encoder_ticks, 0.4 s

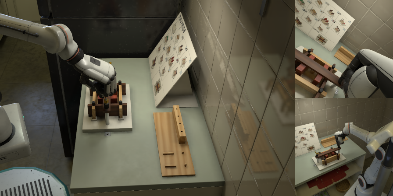R joints 27 -20 124 -6 46 -22, 483 -171 159, 0 0 -100, 94 -34 0, 0, tips 29 63 114, 25 66 176, 9 62 106, -14 57 94, -32 55 85. Torso joints 404. Base. Camera 204 -1141 950, 34 70 -62, 91 -41 3
2351,1823,3455,1985,2569,1796,0,29,63,114,25,66,176,9,62,106,-14,57,94,-32,55,85,404,0,0,2048

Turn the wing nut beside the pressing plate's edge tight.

2364,1884,3405,2006,2558,1775,0,29,63,113,24,69,177,9,62,106,-14,57,94,-32,55,84,404,0,0,2048
